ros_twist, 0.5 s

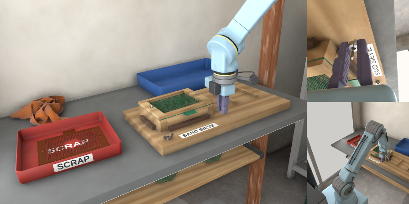R 559 24 870, 0 0 -100, -99 13 0, 12. Camera 3 541 1230, 82 -41 -40, -48 -88 -7

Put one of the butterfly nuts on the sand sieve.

twist: {linear: {x: 0.090, y: 0.008, z: 0.093}, angular: {x: 0.00, y: 0.00, z: 0.00}}
gripper: {position: 0.000}
